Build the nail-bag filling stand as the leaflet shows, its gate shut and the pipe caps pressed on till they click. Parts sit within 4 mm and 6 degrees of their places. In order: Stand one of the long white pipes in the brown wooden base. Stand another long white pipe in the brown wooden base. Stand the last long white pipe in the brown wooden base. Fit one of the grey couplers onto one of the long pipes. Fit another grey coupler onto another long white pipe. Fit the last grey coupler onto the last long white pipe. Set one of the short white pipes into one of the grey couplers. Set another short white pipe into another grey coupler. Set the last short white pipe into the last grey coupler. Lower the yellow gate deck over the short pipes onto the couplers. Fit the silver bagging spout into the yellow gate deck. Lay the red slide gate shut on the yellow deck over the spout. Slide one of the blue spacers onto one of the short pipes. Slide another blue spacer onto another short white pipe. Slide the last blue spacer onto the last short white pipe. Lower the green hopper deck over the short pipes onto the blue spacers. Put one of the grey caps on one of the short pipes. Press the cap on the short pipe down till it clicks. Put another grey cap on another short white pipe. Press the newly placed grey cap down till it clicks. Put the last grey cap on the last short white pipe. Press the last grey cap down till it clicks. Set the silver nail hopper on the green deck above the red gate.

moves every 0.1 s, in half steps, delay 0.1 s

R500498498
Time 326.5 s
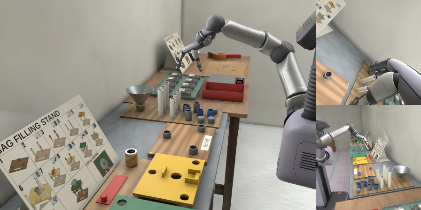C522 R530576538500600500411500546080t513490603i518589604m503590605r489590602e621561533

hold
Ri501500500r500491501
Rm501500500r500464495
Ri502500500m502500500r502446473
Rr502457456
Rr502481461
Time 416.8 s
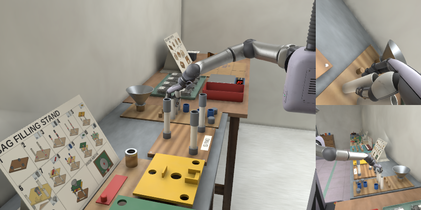C522 R517636588500600500404500529021t513521605i520554606m505555606r492534555e609568596

Rt501515496i499493498m500494497
R500496498m500493497
R500478498m500493498r500500498
R501456496r500500498
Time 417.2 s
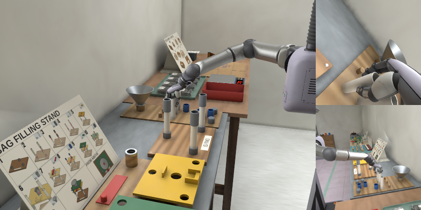C522 R517636588501600500404500529019t513523604i520555605m505555605r492534552e609568596

R499426492r500500498
R499404482500498500500
R495390465500494500500r500500498
R493386444500492500500e497462495
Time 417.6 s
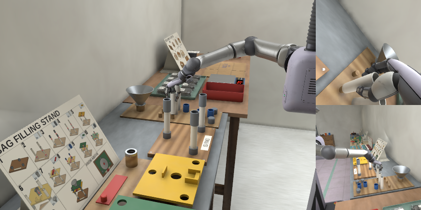C522 R517626587500600500404500529019t513523604i520554605m505555605r492534550e610564596

R489388427500492500500e487462490
R487394415500492500500r500501499e478464484
R486400409500490500500e471462479
R485406404500490500500e466462474
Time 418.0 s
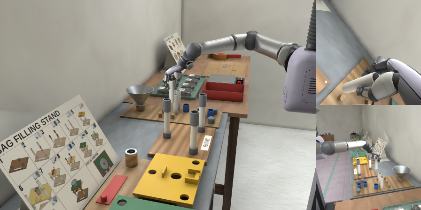C522 R515608577500600500403500525019t513523604i520554605m505555605r492534549e609558595

R485408401500490500500r500501499
R486412399500492500500
R484416394500492500500
R484420392500492500500
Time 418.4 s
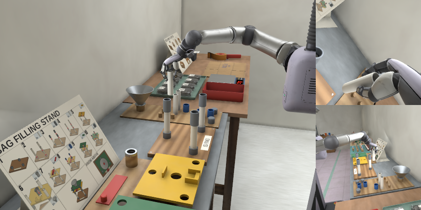C522 R512592561500600500402500519019t513523604i520554605m505555605r492535547e603551590

R483428390500490500500e451462448
R485442390498490500500e453472448
R487474405e458486455
R489508425500496500500e467498466
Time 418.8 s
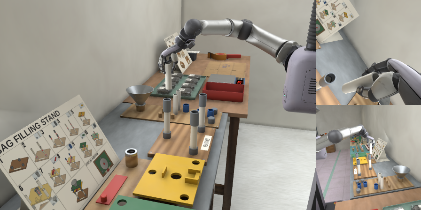C522 R509580543500600500401500514019t513523604i520555605m505554605r492536547e595544582

R493534454
R497544477
R500534490
hold
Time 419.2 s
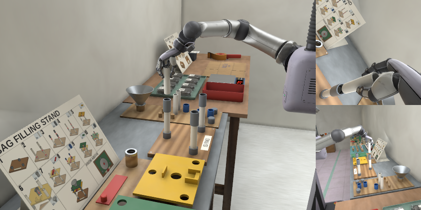C522 R508583533501600500401501512019t513523604i520555605m505554605r492536547e590544577

hold
R502500498
hold
hold
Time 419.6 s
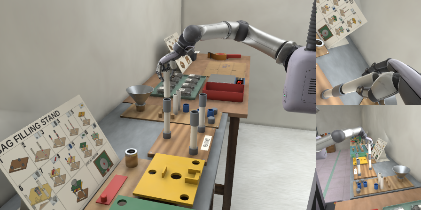C522 R508586533500600500401500512019t513523604i520555605m505554605r492536547e590545578

R500500498
R500506500
R500510500
R500512500
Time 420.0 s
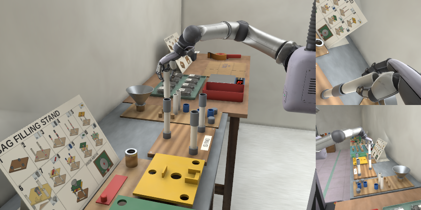C522 R508586533500600500401500512019t513523604i520555605m505554605r492536547e590545578

R502512498
R502512498
R502512498
R502512498500500502500
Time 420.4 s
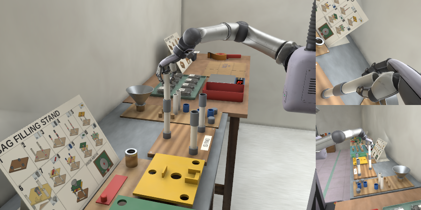C522 R508589533500600500401500512019t513523604i520555605m505554605r492536547e590546578

R503512496
R503512496501500504500
R503512496
R503514496
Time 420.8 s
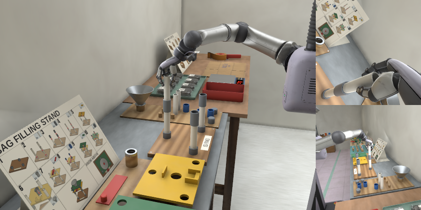C522 R508591533499600500401499512019t513523604i520555605m505554605r492536547e590547579

R503514496502500502500
R502512498
R502512498
R502512498
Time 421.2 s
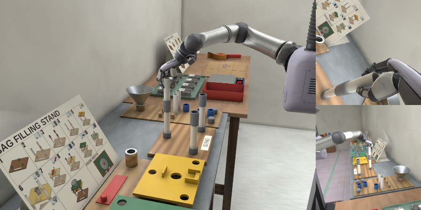C522 R508593533498600501401498512019t513523604i520555605m505554605r492536547e590547579

R502512498e497514504
Re499510504
R500502498
hold
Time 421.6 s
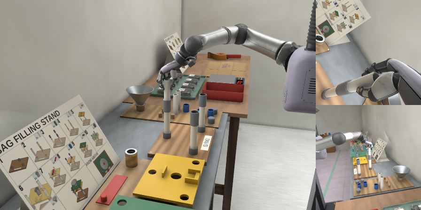C522 R508595533497600501401497512019t513523604i520555605m505554605r492536547e590549579

hold
R501500496t501508499i499496499m500496499
R500494498t500501500i500499500m500499500
R500478498t500499500i500501500m500501500
R500458498t500498500i500503500m500503500
R502426498t500497500i500504500m500504500
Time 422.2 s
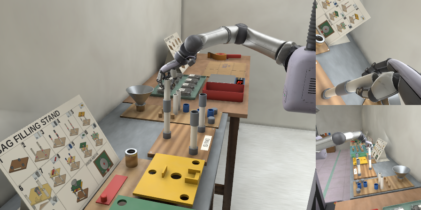C522 R508594533498600501401498512022t513521605i521556605m505556606r492536547e590548579

R503408505t500493500i500507500m500508500r500499502e511468496
R508412526500502500500t500491500i500510500m500510500r500499504e519472505
R512436552500504500500r500499505e529488521
R517472586500506500500r500499505e541504539
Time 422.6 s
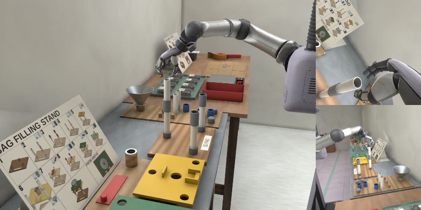C522 R509580535498600501401497513038t513514605i521564605m505565606r492535550e592544579

R522504607500508498500r500499504e549520550
R524530619500508498500i499501500
R524544619500508498500
R524554617500508500500r500500501
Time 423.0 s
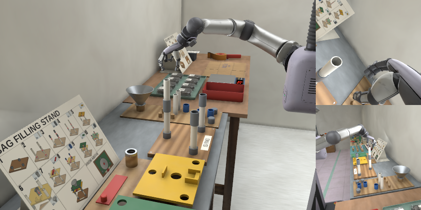C522 R512581553498600501401498517043t513511605i520567605m505567606r492533555e599545586

R524558615500508500500
R523560613498508500500e551542538
R523564611498508498500
R521568609500510498500
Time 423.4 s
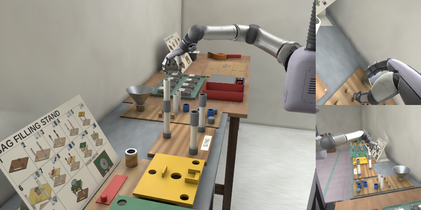C522 R516591573499600500402499521044t513511605i520568605m505567606r492534555e609551594

R522572607500510498500
R520578602500508498500
R519584596500508498500
R518592582500506500500
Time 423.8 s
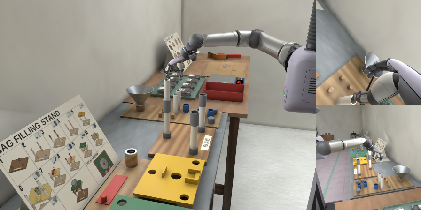C522 R519603591500600500404500526044t513511605i520568605m505567606r492534555e615557598

R514596563502506500500e513538508
R508586538
R505568517
R502538502500500500500
